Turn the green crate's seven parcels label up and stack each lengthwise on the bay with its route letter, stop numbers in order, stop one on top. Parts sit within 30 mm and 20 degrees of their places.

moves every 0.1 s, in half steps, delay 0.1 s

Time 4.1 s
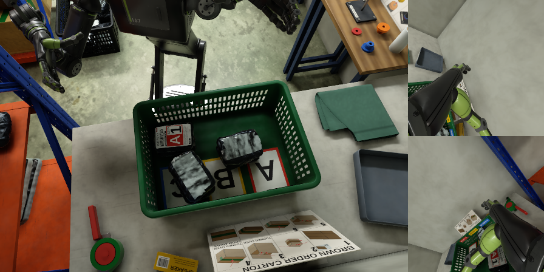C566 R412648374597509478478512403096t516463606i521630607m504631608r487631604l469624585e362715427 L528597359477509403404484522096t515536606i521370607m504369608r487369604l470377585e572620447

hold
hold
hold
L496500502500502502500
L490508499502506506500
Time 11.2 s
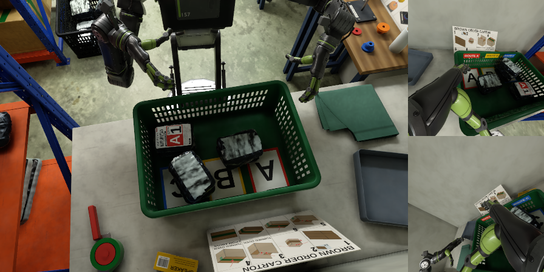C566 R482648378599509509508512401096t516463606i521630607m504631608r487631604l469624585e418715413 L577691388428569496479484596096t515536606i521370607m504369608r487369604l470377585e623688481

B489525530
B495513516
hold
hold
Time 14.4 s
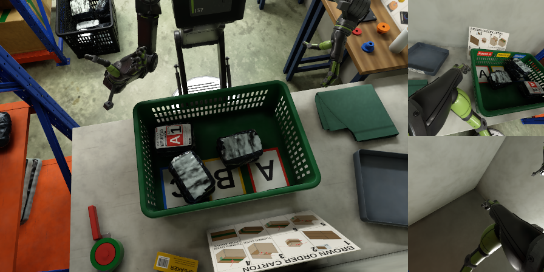C566 R434646377475404485596478483096t516463606i521630607m504631608r487631604l469624585e436739450 L596691403429569489470484594096t515536606i521370607m504369608r487369604l470377585e634688499

R446496474540474455500
R450500472538474455500
R456506472539476457500
R461510471540476455500
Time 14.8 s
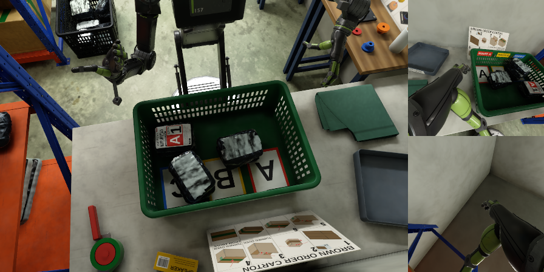C566 R422647369453426452587451491096t516463606i521630607m504631608r487631604l469624585e433739454 L596691403429569489470484594096t515536606i521370607m504369608r487369604l470377585e634688499

R465514471538476453500
R469520468538476455500
R475524468538478455500
R479528470538478455500
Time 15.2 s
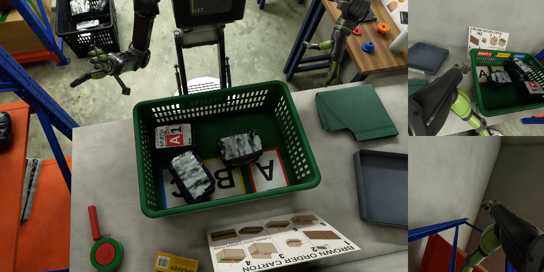C566 R416651362445458428570430488096t516463606i521630607m504631608r487631604l469624585e427738455 L596691403429569489470484594096t515536606i521370607m504369608r487369604l470377585e634688499

R484532471538476455500
R488536473538476455500
R492536477540476455500
R496534480543478456500
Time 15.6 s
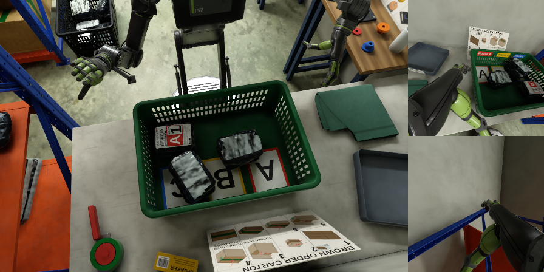C566 R413661354454505411543414473096t516463606i521630607m504631608r487631604l469624585e419735454 L596691403429569489470484594096t515536606i521370607m504369608r487369604l470377585e634688499

R503532486543478456500
R509532491543478456500
R516532499543480456500
R520530504545482456500
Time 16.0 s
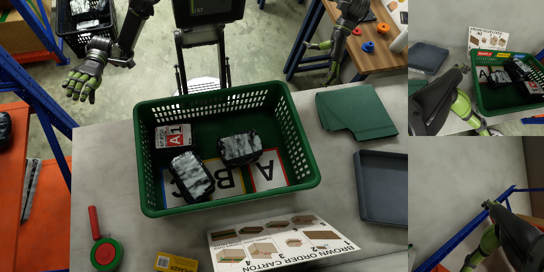C566 R415670351478545414520415451096t516463606i521630607m504631608r487631604l469624585e411729449 L596691403429569489470484594096t515536606i521370607m504369608r487369604l470377585e634688499

R527528512545482458500
R532526517545484458500
R534526523547484458500
R536526527547484458500
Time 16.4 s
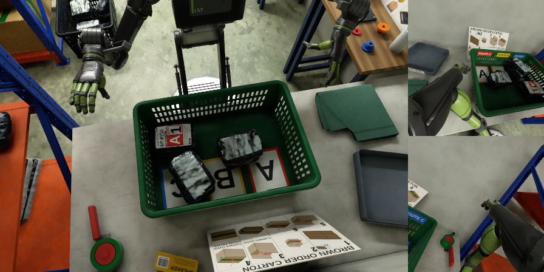C566 R423678354508574433503433426096t516463606i521630607m504631608r487631604l469624585e406723442 L596691403429569489470484594096t515536606i521370607m504369608r487369604l470377585e634688499

R539524531549486460500
R541524533549486460500
R541524537549486460500
R541522539549486462500e487482489
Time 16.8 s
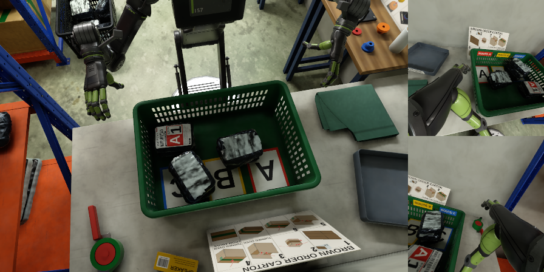C566 R433684361539585465496464407096t516463606i521630607m504631608r487631604l469624585e405718436 L596691403429569489470484594096t515536606i521370607m504369608r487369604l470377585e634688499

R542522543551486464500e462472507
R540520543551488464500e452468522
R536518541547490466500e464476521
R531516536540490473500e477484516
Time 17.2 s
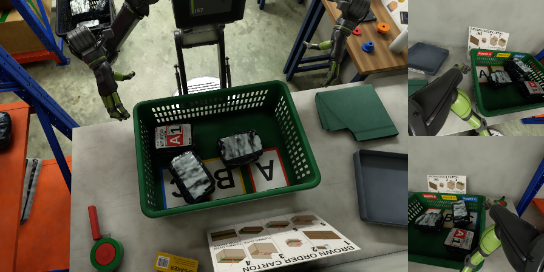C566 R444689372563578502501502400096t516463606i521630607m504631608r487631604l469624585e399714437 L596691403429569489470484594096t515536606i521370607m504369608r487369604l470377585e634688499

R518508521525494484500e489492507
R505500508e496496502
R500498502e498500500
hold
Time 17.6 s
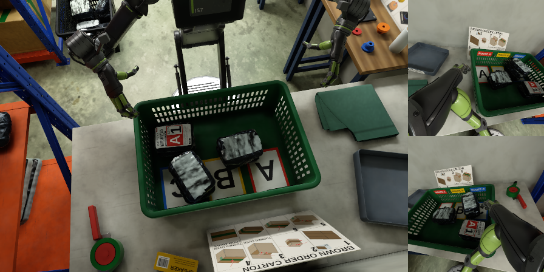C566 R447691376570569516506517402096t516463606i521630607m504631608r487631604l469624585e396711439 L596691403429569489470484594096t515536606i521370607m504369608r487369604l470377585e634688499

B501500500
B508500500
B521499500
B534497501
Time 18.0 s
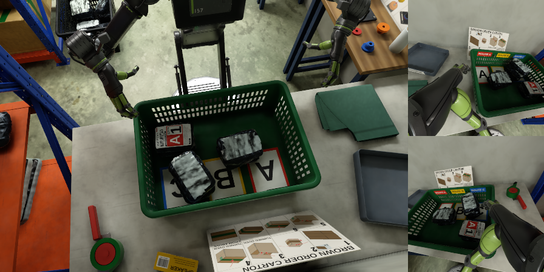C566 R447690375570570515505516401096t516463606i521630607m504631608r487631604l469624585e396711438 L596690402429569489470484594096t515536606i521370607m504369608r487369604l470377585e634688498

B543496501
B546496501
B542497500
B533498500
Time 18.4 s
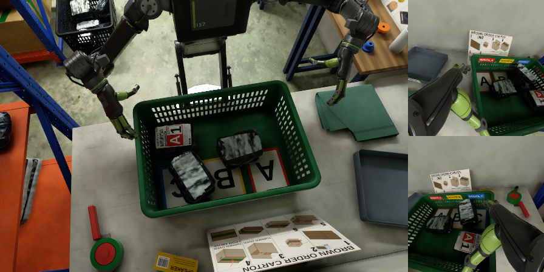C566 R450691354570570516506517402096t516463606i521630607m504631608r487631604l469624585e398711420 L598691382429569489470484594096t515536606i521370607m504369608r487369604l470377585e636687481

B519499500
hold
hold
hold
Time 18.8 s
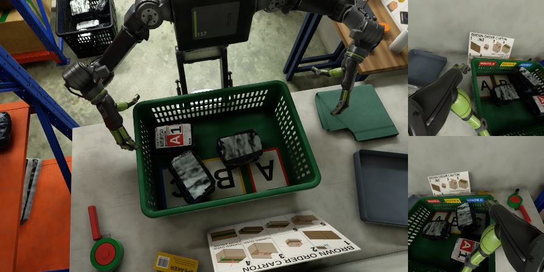C566 R451691348570570516506516401096t516463606i521630607m504631608r487631604l469624585e399712411 L599691375429569489470484594096t515536606i521370607m504369608r487369604l470377585e637689472

hold
hold
hold
hold
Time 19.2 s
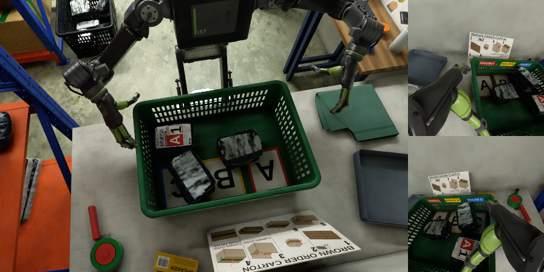C566 R451691348570570516506516402096t516463606i521630607m504631608r487631604l469624585e399711411 L599691376429569489470484594096t515536606i521370607m504369608r487369604l470377585e637688472

hold
hold
L479496494500502500500t500499502i500501501m500501501r500502502l500500499
L460494483502506500500t500496503i500503502m500502501
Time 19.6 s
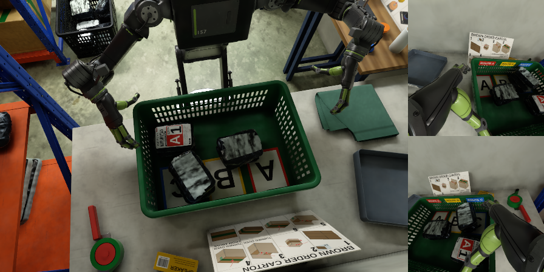C566 R451691348570570516506516401096t516463606i521630607m504631608r487631604l469624585e399711411 L598691376429569489470484594096t515536606i521370607m504369608r487369604l470377585e637688472

L450492482502506502500t500499501i500501501
L445492486502504502500t500496503i500502502m500502501l500498498
L439492489504504500500t500494504i500503502m500502501
L435490487504504496500t499500500i500499500m500501500
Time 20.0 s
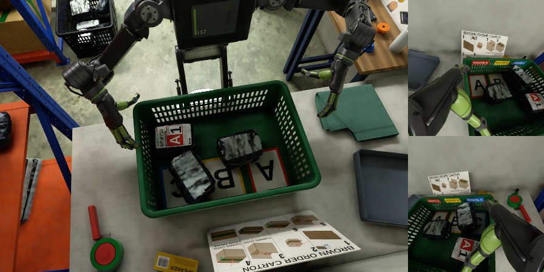C566 R451691348570570516506516402096t516463606i521630607m504631608r487631604l469624585e399711411 L587690372428569494474481595096t515532609i521373609m504372610r487371606l470378587e639680468

L424492484505504492500t500503497i500499499m500499500
L416494481507504487500t500504497m500499500
L408500475508504479500
L407510472508502473500t500501500
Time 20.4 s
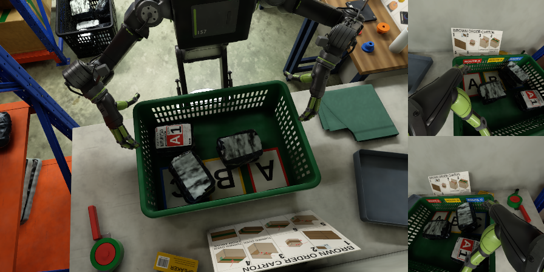C566 R451691348570570516506516402096t516463606i521630607m504631608r487631604l469624585e399711411 L571689368433575500475478594096t515534608i521373609m504371610r487371606l470376585e636687449

L411524469505502467500
L419538473503502466500
L434552475501502466500
L446566476499502466500
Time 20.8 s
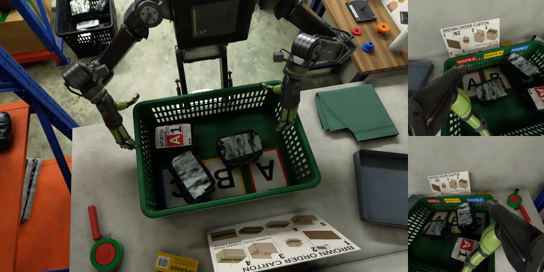C566 R450691348570570516506516402096t516463606i521630607m504631608r487631604l469624585e399711411 L553696361453588504471481594096t515534608i521373608m504372610r487371606l470376585e625689422

L462578477495504466500
R502498502 L472586478493506468500
L484588481494508474500
L493584485492508479500
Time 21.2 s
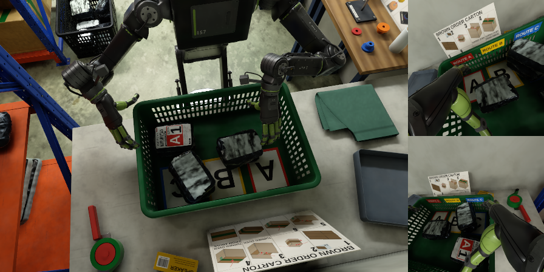C566 R450691348570570516506516402096t516463606i521630607m504631608r487631604l469624585e399711411 L546712356474596503471489595096t515534608i521373608m504372610r487371606l470376585e614693412

L499574490493508485500
L502562494493508489500
L502536498
L502510500
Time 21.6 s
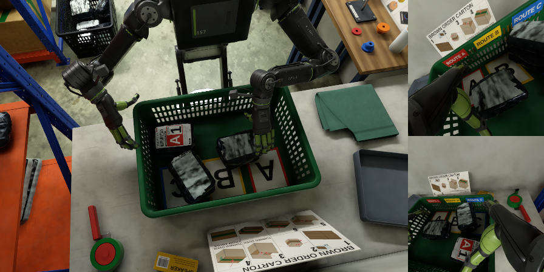C566 R450691348570570516506516402096t516463606i521630607m504631608r487631604l469624585e399711411 L546730353488599500476497597096t515534608i521373608m504372610r487371606l470376585e612700413

hold
hold
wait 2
L504498504
L506498503
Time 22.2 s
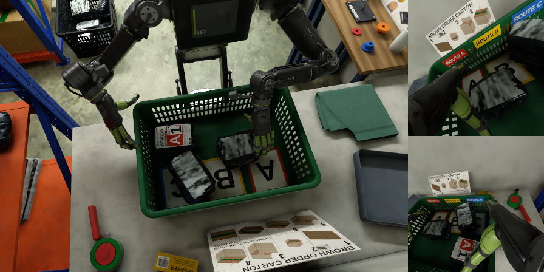C566 R450691348570569516506516402096t516463606i521630607m504631608r487631604l469624585e399711411 L546730353488599499476498597096t515534608i521373608m504372610r487371606l470376585e612700413

hold
hold
hold
L492514499
L484532497500498500500
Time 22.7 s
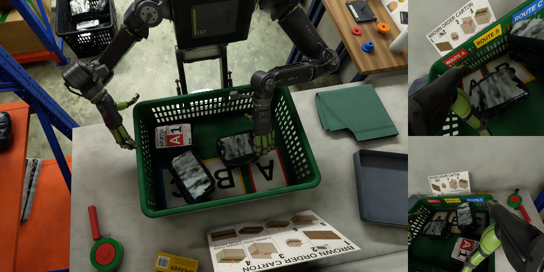C566 R450691348570569516506516402096t516463606i521630607m504631608r487631604l469624585e399711411 L546730353488599499476498597096t515534608i521373608m504372610r487371606l470376585e612700414

L482540495e483514493
L484538495
L488536497
L490534501
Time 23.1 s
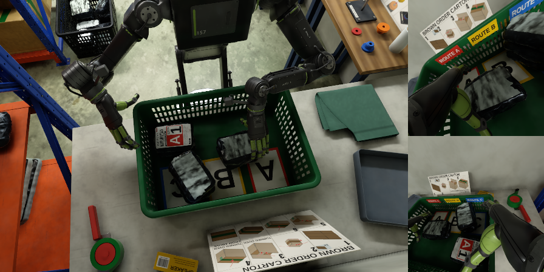C566 R450691348570569516506516402096t516463606i521630607m504631608r487631604l469624585e399711411 L543738351488599499475498597096t515534608i521373608m504372610r487371606l470376585e609703413

L492532501
L494528500
L498524500
L500518502
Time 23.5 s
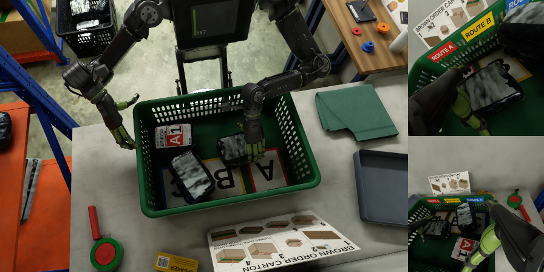C566 R450691348570570516506516402096t516463606i521630607m504631608r487631604l469624585e399711411 L540746351488599499475498597096t515534608i521373608m504372610r487371606l470376585e607707414

L500510502
hold
L502498502500498498500
hold
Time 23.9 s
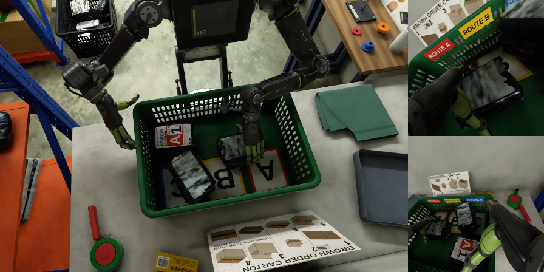C566 R450691348570570516506516402096t516463606i521630607m504631608r487631604l469624585e399711411 L540749351488599499475498597096t515534608i521373608m504372610r487371606l470376585e606708414

L500498502
Lt500497503i500503503m500505504r500505504l501505505
Lt500495504
Lt500495504i500504503m500505504r500505504l501504504
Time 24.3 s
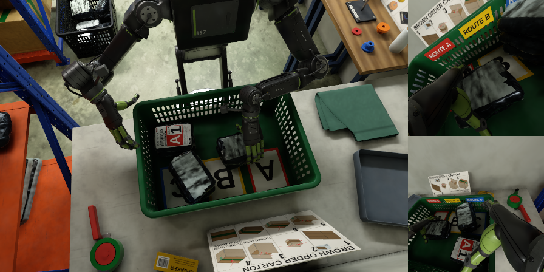C566 R450691348570569516506516402096t516463606i521630607m504631608r487631604l469624585e399711411 L540749350489599499474498597096t515534609i521373609m504373611r487372607l470378587e606708414

Li500504504m500505504r500504504l501502502
Lt500498502i500504504m500505504r500504504
Lt500498501i500499499m501500500r500505504l501502502
Lt500498501m500498498r500506504l500502503
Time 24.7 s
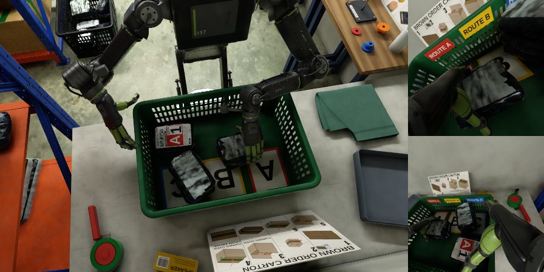C566 R450691348570569516506516402096t516463606i521630607m504631608r487631604l469624585e399711411 L540749350489599499474498597096t515528613i521377614m504379616r487379613l472382591e606708414

Lt500498501m500498498r500506504
Lr500501500l500504504
Lt500499501l500505504
Lt500497502l500505504
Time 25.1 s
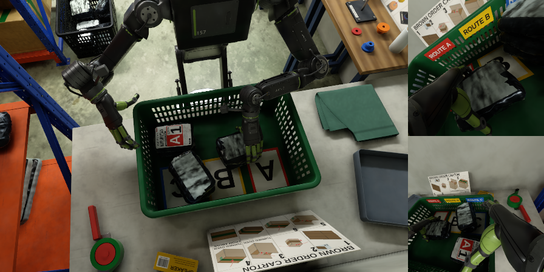C566 R450691348570569516506516402096t516463606i521630607m504631608r487631604l469624585e399711411 L540749350489599499474498597096t515526615i521375611m504377615r487383616l472386595e606708414

Ll500504503
Lt500497502l500504503
Lt500497501l500508505
Lt500498501
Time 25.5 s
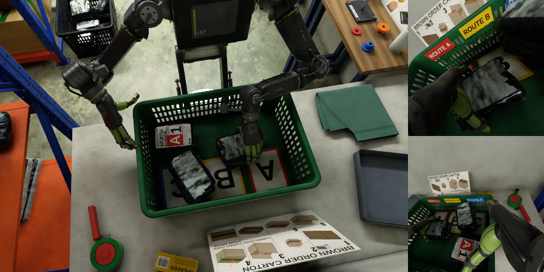C566 R450691348570569516506516402096t516463606i521630607m504631608r487631604l469624585e399711411 L540749350489599499474498597096t515523617i521375611m504377615r487382615l472390599e606708414

hold
L500500504500500502500t500492503i500504502m500503501l500491493
Lt500480506i500510505m500506502r500501500
Lt501470507i500514506m500509502r500502501
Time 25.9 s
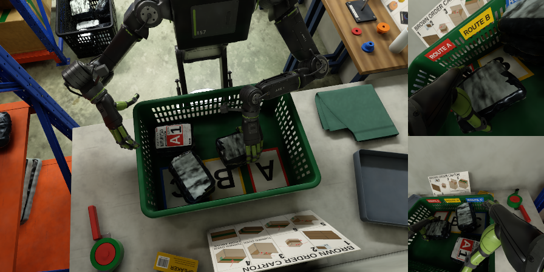C566 R450691348570569516506516402096t516463606i521630607m504631608r487631604l469624585e399711411 L540748351489599499475498597096t516521618i521376612m504378615r487382615l471392600e606708414

Lr500503501
Lt501475505i499512505m500507502r500505502
Ll500501500
hold
hold
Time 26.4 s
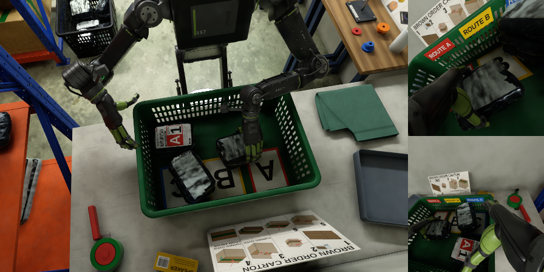C566 R450691348570569516506516402096t516463606i521630607m504631608r487631604l469624585e399711411 L540749351488599499475498597096t516515619i521380613m504381616r487382615l471385594e606708414

hold
hold
hold
hold
Lt499476505i500512505r501505502
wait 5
L502486502
L502470502
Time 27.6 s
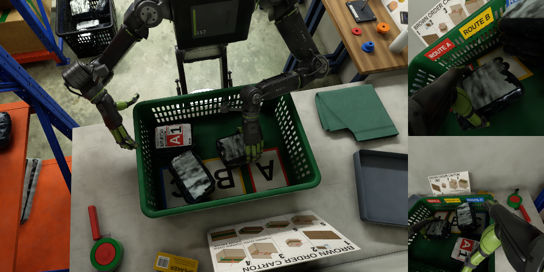C566 R450691348570569516506516402096t516463606i521630607m504631608r487631604l469624585e399711411 L540748351488599499474498597096t516515620i521380613m504381616r487382615l471386594e606708414

L500450500498502500500
R503492508 L496436500494504500500e505474484
R502474526498498496500e491492509 L488428499484510501500e507474487
R504450546495496490500e476482520 L482432499476514500500e507482493
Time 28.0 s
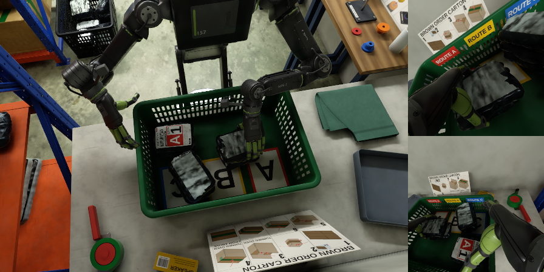C566 R451690349570569516506516402096t516463606i521630607m504631608r487631604l469624585e399711411 L539738350488599496477501597096t515515620i521380614m504381616r487382615l471386594e607705412

R505432564493496489500e475480518 L478438500470518500500e508488497
R506426574493496489500e488486501 L476446500470520498500e508490499
R510420573495496490500e499486482 L474448498470522498500e508492499
R512418567499494490500 L474450498470522498500e506492500
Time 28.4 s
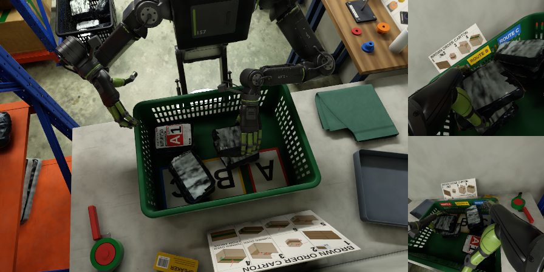C566 R451676362576564514509511401096t516463606i521630607m504631608r487631604l469624585e395708414 L534726349487596477491522597096t515515620i521380614m504381616r487382615l471386594e608702411

R513414565501494492500 L474450500470522498500e508492501
R511412565505494492500 L474452502470522498500e508494503
R511410565509494493500 L474452504470522496500e508492501
R513412559516492495500 L472452504470524496500
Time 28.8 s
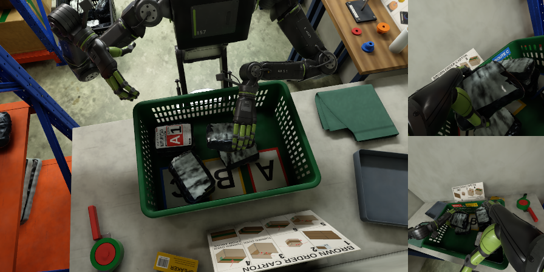C566 R454657376579559518514512402096t516463606i521630607m504631608r487631604l469624585e390698410 L528715348484589458508543590096t515515620i521380614m504381616r487382615l471386594e610700411

R518420547524490496500 L472454504472524496500
R521432532530490494500 L474454506474524496500t502476505m501507503r500506502
R521454510533490491500 L474452506471524494500
R519478490535490489500e481438532 L472452506471524494500
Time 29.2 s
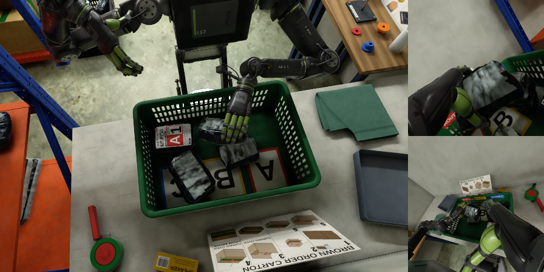C566 R457641385578552534521529407096t516463606i521630607m504631608r487631604l469624585e381676414 L521706348479580444525560576096t515515620i521380614m504381616r487383615l471386594e611698411

R516498473535490489500e496470502 L472454506473524494500e502492498
R517512462533490489500e513504467 L473456508473526494500e508482497
R522524454533490489500 L475454508473526494500e510476495
R526534450533490491500 L477454510473524494500e508478495
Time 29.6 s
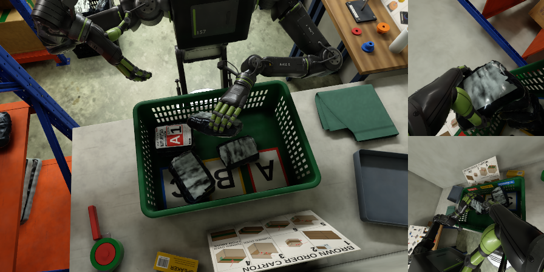C566 R460641380578537550530548418096t516463606i521630607m504631608r487631604l469624585e380668414 L515697348472570434540571558096t517515620i521380614m504381617r487383615l471386594e612696411

R528540448533490491500 L475452512473526494500t499476505i500511505r500504502
R526546450533490491500 L475454514473526492500
R526552450533490491500 L477456516475524492500
R526556450533490491500 L477458516477522494500
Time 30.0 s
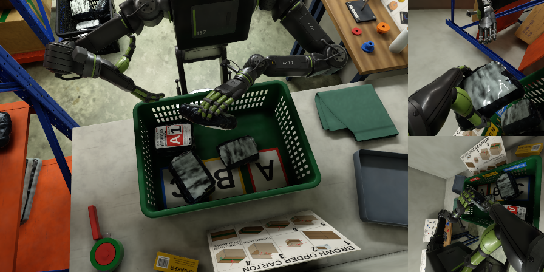C566 R466650368575514565541567438096t516463606i521630607m504631608r487631604l469624585e387677402 L508686350462556427555578531096t516515620i521380614m505381617r488383615l471386594e614691410

R528560452531490491500 L479462512479520494500t499476505i499510504r500506502
R528564456531492491500 L483466509481518494500
R529568460533490491500 L485468511484518495500
R529566463533490489500 L489472511486514497500
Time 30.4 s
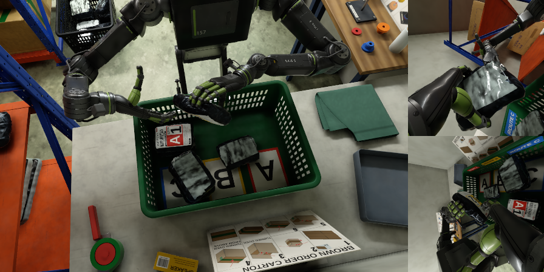C566 R472663357570492571550576460096t516463606i521630607m504631608r487631604l469624585e395686394 L503678352454548425562577511096t516515620i521380614m505382617r488384615l471386594e614686408

R529568465533490489500 L495482508490508499500
R527568468531490489500
R526564474529490492500
R522560476529490492500
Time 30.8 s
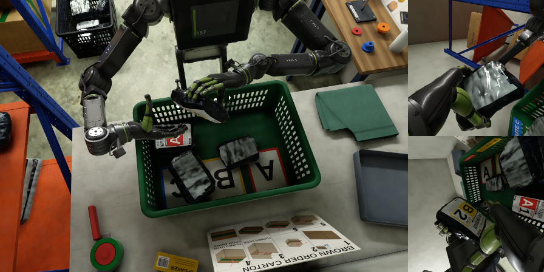C566 R477678349562468572559579484096t516463606i521630607m504631608r487631604l469624585e405695389 L501676353450544425564577503096t516515620i521380614m505382617r488384615l471386594e614684407

R519554482525490492500
R517544489520492494500
R512522495512496497500
hold
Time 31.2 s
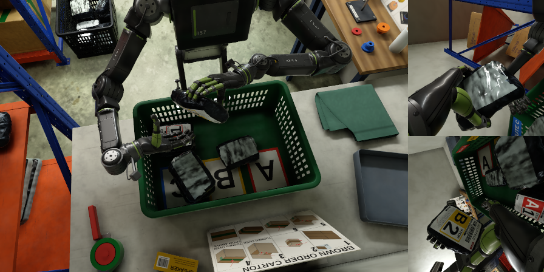C566 R481688345555452568564577502096t516463606i521630607m504631608r487631604l469624585e415701385 L501676353450544425564577503096t516515620i521380614m505382617r488384615l471386594e614684407

hold
R500498504
hold
R511492507498498502500t500502501i500499501m500499501r500498502l501500500
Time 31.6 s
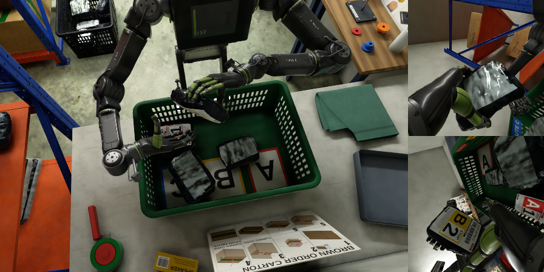C566 R481689345555452568564577503096t516463606i521630607m504631608r487631604l469624585e415702385 L501676353450544425564577503096t516515620i521380614m505382617r488384615l471386594e614684407

R525480514496492504500t500505503i500497502m500498501
R536474521496490504500t499502501i500499501r500499501
R538474527498490504500
R534476527498492504500t500499499
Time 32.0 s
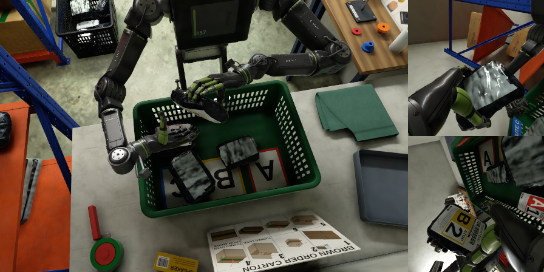C566 R486685348553455572562579505096t515466608i521628608m504629609r487629606l470624585e417701383 L501676353450544425563577503096t516515620i521380614m505382617r488384615l471386594e614684407

R530476526498494502500
R526480526498496502500
R522484524e496496500 Lt498476505m500506501r500506503
R518486523
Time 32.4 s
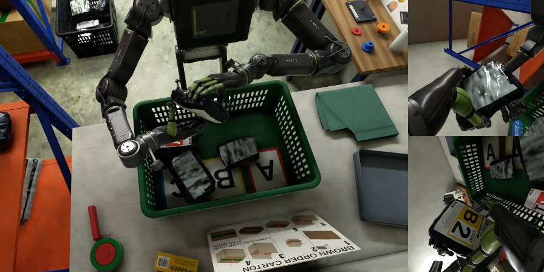C566 R492681353550456575560580506096t515465607i521629608m504629609r487629606l470624585e418701382 L502676353450544425563577503096t516515620i521380614m505382617r488384615l471386594e614684407

R514488521
R511492515 Lr500504502
hold
R502496504
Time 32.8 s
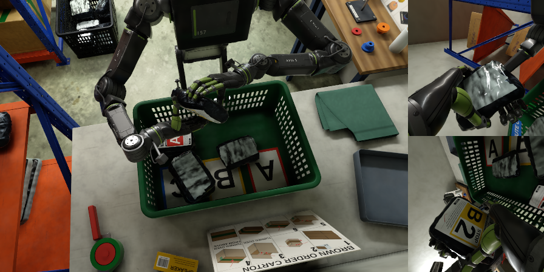C566 R495679356550456575560580506096t515465607i521629608m504629609r487629606l470624585e417701383 L502676353450544425563577503096t516515620i521380614m505382616r488383616l471386594e614684407

hold
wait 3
R502496506
hold
hold
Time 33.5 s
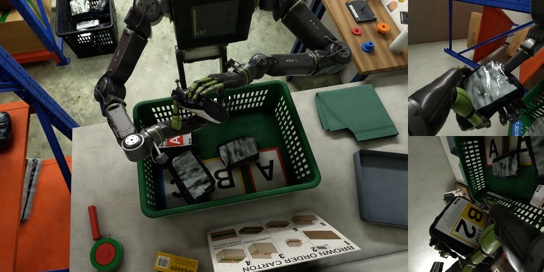C566 R495679357550456575560580506096t515465607i521629608m504629609r487629606l470624585e417701383 L502676353450544425563577503096t515515620i521380614m505382616r488383616l471386594e614684407

Rl500500499
Lt500476505i499509504r500504501
Rt500502503i500495504m500496504r500495504l502495506
Rt500503503l501494506
Rt500503503i500495504m500495504r500495504l501495505 Lm499506502r500507503
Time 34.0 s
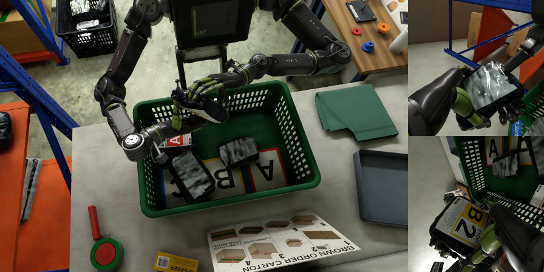C566 R495679357550456575560580506096t515466608i521627609m504628610r487628607l471621588e417701383 L502676353450544425563577503096t516515620i521380614m504381616r488383615l471386594e614684407

Rt500503503i500495504m500495504r500495504l500496504
Rt500503503i500496504m500495504r500496504l500496503
Rt500503502i500500501m500495503r500496504l500495504 Lr500504502
Rt500503502i500501499m500495504r500495504l500495504
